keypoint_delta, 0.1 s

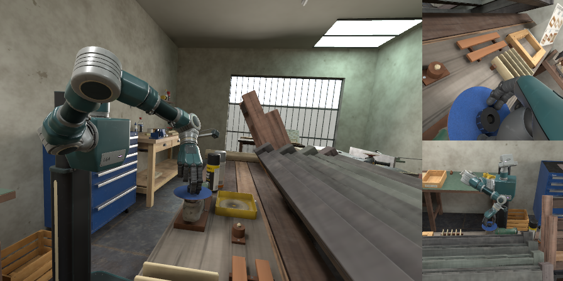R -42 219 597, 0 100 0, 25 0 -97, 46, tips 15 16 124, 24 77 125, 7 77 125, -10 41 66, -22 39 59. Base. Camera 354, 1 11 99, 100 -7 0

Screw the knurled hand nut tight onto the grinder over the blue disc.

R499499500472501488532500509t500500500i500500500m500501500r500500500l501500500 B500500500
